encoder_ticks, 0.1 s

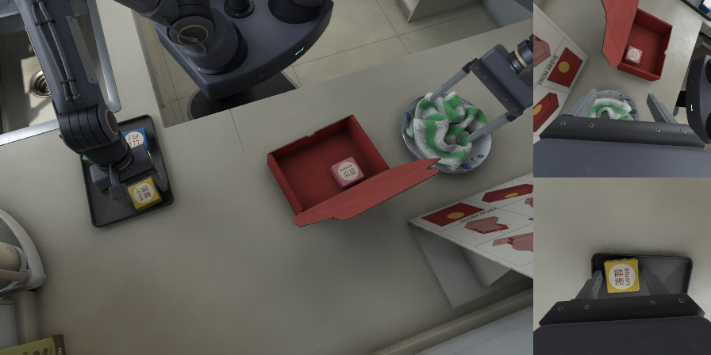R joints -65 -20 -105 110 -37 45 -12, 309 -515 23, 22 -4 -97, -20 -98 -1, 73. L joints -10 60 12 25 1 101 -69, 618 38 181, -15 -49 -86, -99 -1 17, 92. Torso joints 394. Base. Camera 658 -453 748, -27 22 -94, 63 78 0
1304,1826,858,3296,1624,2556,1907,73,1936,2732,2179,2333,2064,3196,1260,92,394,0,0,2048

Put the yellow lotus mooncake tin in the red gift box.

1304,1825,859,3293,1625,2559,1905,68,1936,2732,2179,2333,2064,3197,1260,92,394,0,0,2048
